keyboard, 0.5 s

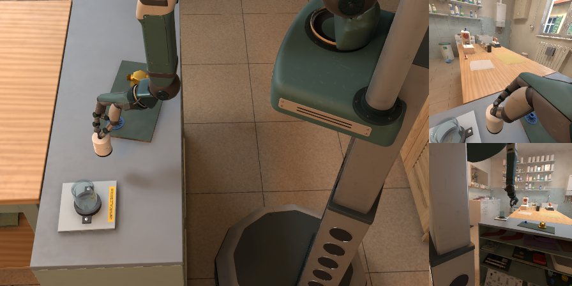R -274 1136 868, -41 80 -43, -72 0 69, 2, tips 15 33 124, 16 55 126, 7 45 63. Base. Camera 2120, 2 81 59, 100 -2 0

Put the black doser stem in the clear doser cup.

> a35 r21 s91 q9 x1 thumb -1 -3 1 index 0 1 1
